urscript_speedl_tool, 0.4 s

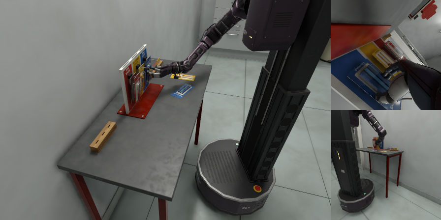R -88 551 1036, -96 -9 28, -28 1 -96, 42, tips 12 11 104, 20 65 105, 5 65 106, -9 36 47, -18 35 43. Base. Camera 1459, -1 62 78, 100 1 0

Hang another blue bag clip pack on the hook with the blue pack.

speedl(in_tool([0.001, 0.000, -0.005, 0.00, 0.00, 0.00]), a=5)
rq_move(101)
set_thumb([0.000, -0.005, 0.000])
set_index([0.000, 0.008, 0.000])
set_middle([0.000, 0.009, 0.000])
set_ring([-0.001, -0.005, 0.013])
set_little([0.002, -0.007, 0.010])
set_base([0.000, 0.000, 0.000])
